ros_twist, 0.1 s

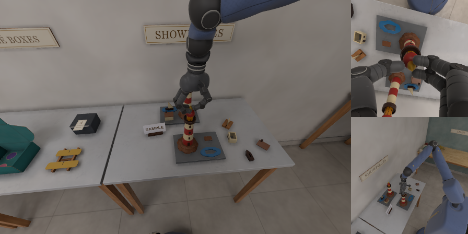R 583 -44 270, 0 1 -100, -29 96 1, 14, tips 0 -21 158, 15 15 158, -15 16 159. Base. Camera 138 0 651, 72 4 -69, 5 -100 0

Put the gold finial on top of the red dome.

twist: {linear: {x: 0.000, y: 0.000, z: 0.000}, angular: {x: 0.00, y: 0.00, z: 0.00}}
gripper: {position: 0.032}
thumb: {thumb_x: 0.000, thumb_y: 0.000, thumb_z: 0.000}
index: {index_x: 0.000, index_y: 0.021, index_z: -0.002}
middle: {middle_x: 0.000, middle_y: 0.017, middle_z: 0.001}
cmd_vel: {linear: {x: 0.000, y: 0.000}, angular: {z: 0.00}}
